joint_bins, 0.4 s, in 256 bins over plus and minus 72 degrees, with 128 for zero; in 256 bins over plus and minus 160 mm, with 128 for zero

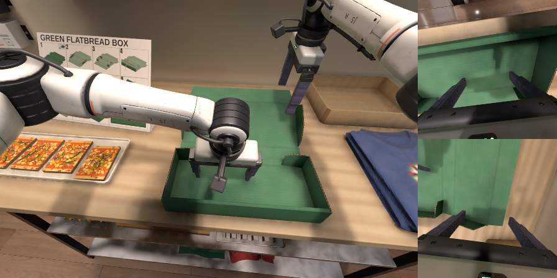R joints 98 6 -87 23 -93 91 -74, 681 -191 142, 14 0 -99, 99 1 14, 128. L joints 94 12 -102 102 -105 79 -87, 451 -5 17, 27 0 -96, -1 100 0, 128. Torso joints 335. Base. Head 5 45. Camera 149 8 457, 71 6 -71, 9 -100 0

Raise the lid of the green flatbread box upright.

123 139 127 151 127 125 140 255 128 128 128 128 128 128 128 255 128 128 128 128 128 128
